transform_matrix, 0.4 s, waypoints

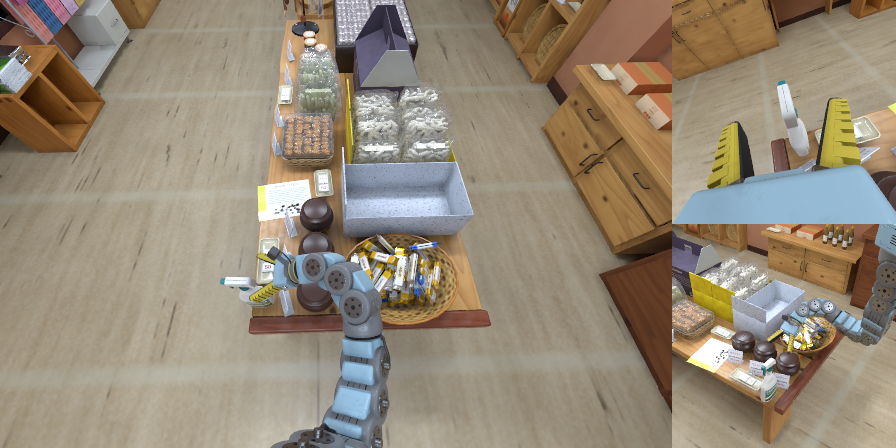R 368 338 310, -39 77 -50, 89 45 0, 92. Base. Camera 277 31 1046, 42 23 -88, 47 -88 0
matrix: -0.225 0.892 -0.392 0.368 0.443 0.451 0.774 0.338 0.868 0.000 -0.497 0.310; gripper: 0.092
base: 0.000 0.000 0.000

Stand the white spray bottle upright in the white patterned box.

matrix: -0.229 0.888 -0.398 0.362 0.442 0.459 0.771 0.353 0.867 0.001 -0.497 0.294; gripper: 0.074
